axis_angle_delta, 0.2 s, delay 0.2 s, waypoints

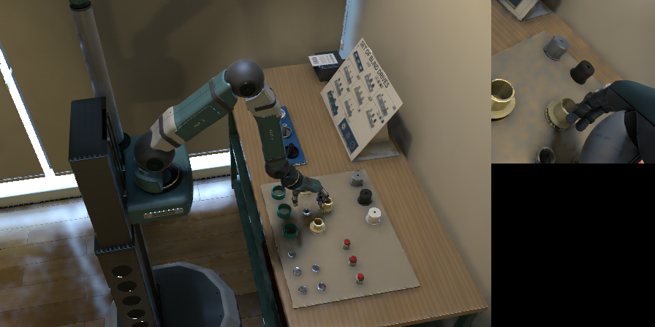R 529 -7 71, 0 0 -100, 100 -5 0, 65, tips 15 6 125, 24 86 126, 6 87 126. Base. Camera 120 -1072 1434, 13 68 -72, 98 -20 -1

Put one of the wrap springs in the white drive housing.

rotation: -0.43 0.15 -0.89 0.4; gripper: 4.0; thumb: 0.0 1.2 0.0; index: 0.0 -1.0 0.0; middle: 0.0 -1.3 0.0
base: 0.0 0.0 0.0
